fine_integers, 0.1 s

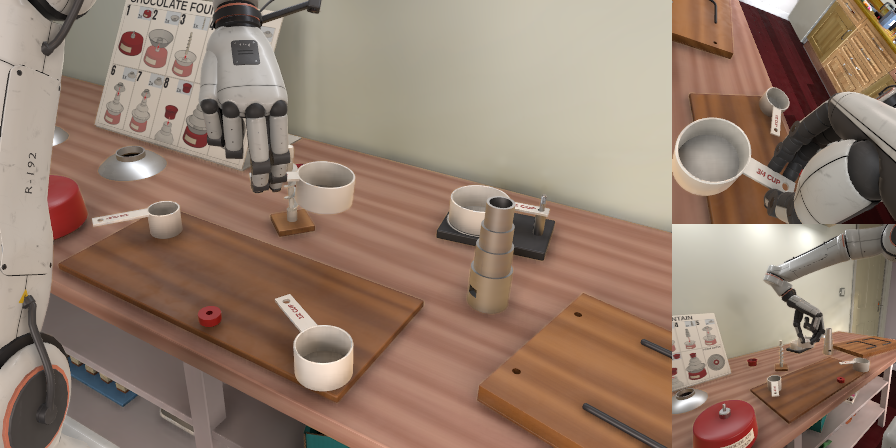R 535 74 161, 0 3 -100, -72 -70 -2, 17, tips 21 47 176, 33 86 178, 9 86 177, -14 61 80, -31 59 72. Base. Camera -107 -448 553, 73 46 -50, 53 -85 0
53465,7437,16145,-28682,12149,201,1707,2133,4747,17572,3321,8561,17759,918,8607,17743,-1419,6063,7968,-3108,5942,7234,0,0,0

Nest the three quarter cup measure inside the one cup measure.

54475,5258,16257,-29748,9354,118,207,2310,6333,17087,3272,7772,17568,833,7858,17399,-1488,6063,8003,-3050,5938,7236,-1,3,0
